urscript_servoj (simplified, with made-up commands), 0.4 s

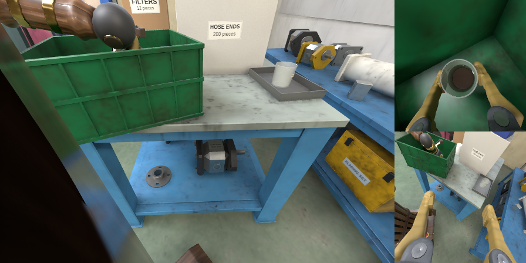R joints 121 54 73 128 117 29 -12, 398 -45 315, 22 81 -54, 97 -24 2, 100. L joints 131 106 26 128 25 79 96, 330 543 40, 35 54 -77, 84 -54 0, 55. Torso joints 201. Camera 141 65 232, 51 59 -63, 75 -66 -1
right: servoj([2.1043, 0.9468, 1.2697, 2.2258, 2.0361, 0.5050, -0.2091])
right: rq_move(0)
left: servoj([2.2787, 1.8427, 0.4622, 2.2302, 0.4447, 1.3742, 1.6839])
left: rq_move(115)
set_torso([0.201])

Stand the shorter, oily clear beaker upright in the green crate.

left: servoj([2.2773, 1.8468, 0.4608, 2.2310, 0.4388, 1.3702, 1.6897])
left: rq_move(48)
